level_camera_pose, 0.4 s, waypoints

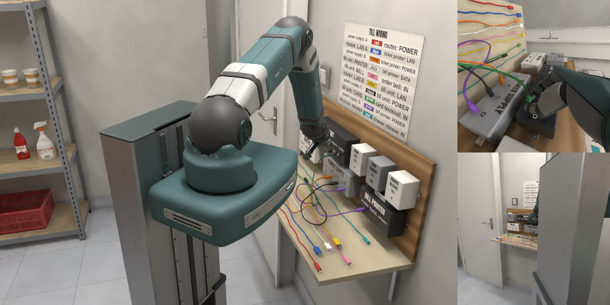R 358 578 1236, 70 70 14, -22 2 98, 3, tips 13 33 124, 16 57 125, 6 45 63. Base. Camera 1664, -1 41 91, 100 3 0
R590644559570570514478502598003t500500500i500500500m500500500 B500500500

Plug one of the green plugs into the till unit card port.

R591645559570570514480500598000t505529487i505474487
